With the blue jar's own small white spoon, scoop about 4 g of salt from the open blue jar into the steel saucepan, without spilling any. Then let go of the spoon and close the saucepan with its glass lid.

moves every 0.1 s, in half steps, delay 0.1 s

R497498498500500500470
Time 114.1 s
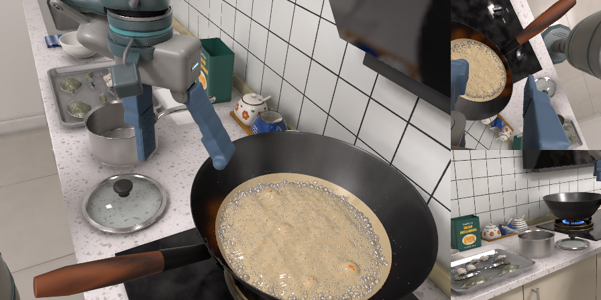C537 R480576347499600500405499532090e394470340

R500500507499498497500
R507504520498494496500
R516512544495488493500
R526520568493482489500
R532524585490476485500
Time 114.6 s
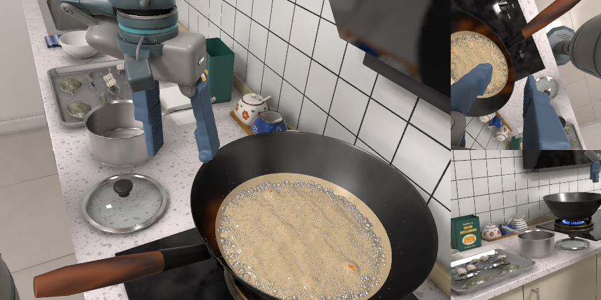C537 R484579356505600497403505524060e397470343

R535526592491474483500
R536526594491474483500
R537526593491474483500
R537528595489474482500
R537528595489474482500
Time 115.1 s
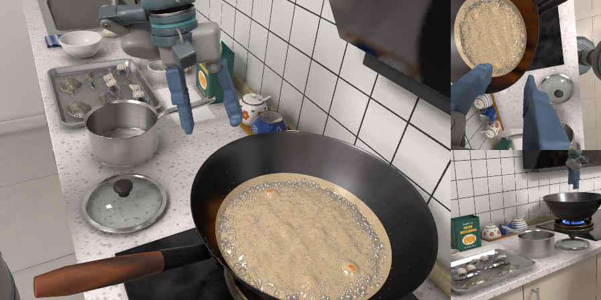C537 R494587381521597489402521499060e406474354

R537526595491472483500
R538524594492472482500
R537526593492474482500
R537526595491474483500
R536526597491472483500
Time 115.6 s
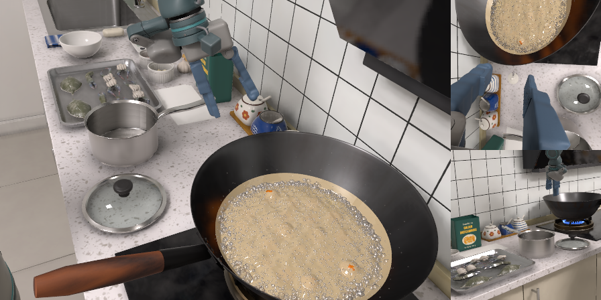C537 R505596410539591487411534471060e416481369

R537526595489472482500
R537526593489474482500
R539526589491476483500
R540528579493478484500
R541534565495482488500
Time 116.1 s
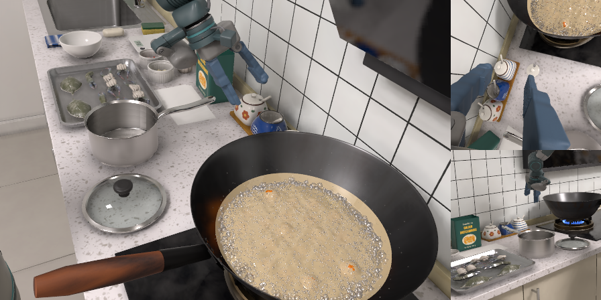C537 R514603432553584489424542450060e423493385

R541538553496486491500
R543538546496488491500
R542538543496488491500
R542540543496488491500
R541538542496488491500
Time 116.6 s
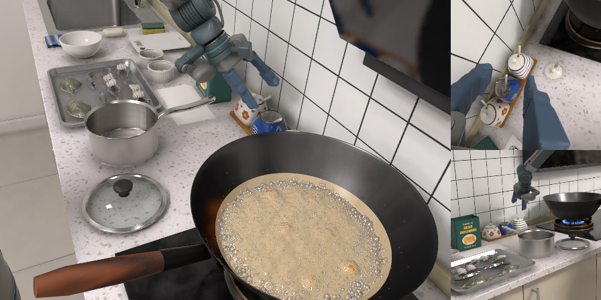C537 R526615446560580492433544440060e431507395

R539536541497488494500
R532528532497490494500
R521520519499494495500
R510508510
hold
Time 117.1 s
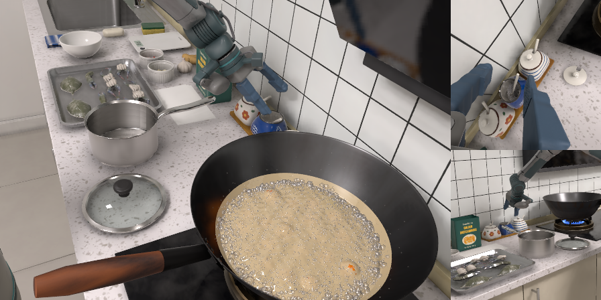C537 R533622454564577494439545434060e436518401

hold
hold
hold
hold
R496494495
